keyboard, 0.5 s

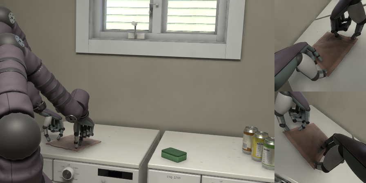R -249 440 1375, -10 99 1, 17 0 99, 16, tips 15 19 139, 15 65 140, 6 35 80, -9 32 70, -23 32 63. L -381 439 1449, 6 100 -8, -76 0 -65, 16, tips 15 -19 139, 15 -65 140, 7 -35 80, -9 -32 70, -22 -32 63. Camera 467, 1 14 99, 100 -4 0

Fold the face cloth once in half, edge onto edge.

R> f6 x1 thumb 0 -1 1 L> f6 index 0 -1 1
